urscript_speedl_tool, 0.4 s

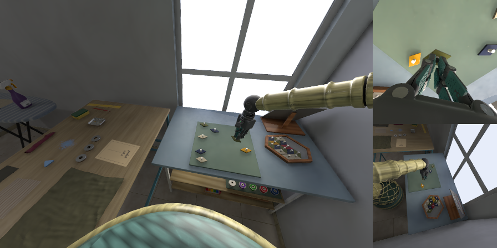R 327 571 531, -1 100 0, -32 0 95, 9. Camera 670, 0 67 75, 100 0 0

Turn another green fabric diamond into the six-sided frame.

speedl(in_tool([-0.228, -0.084, -0.001, -0.01, 0.00, 0.41]), a=5)
rq_move(255)
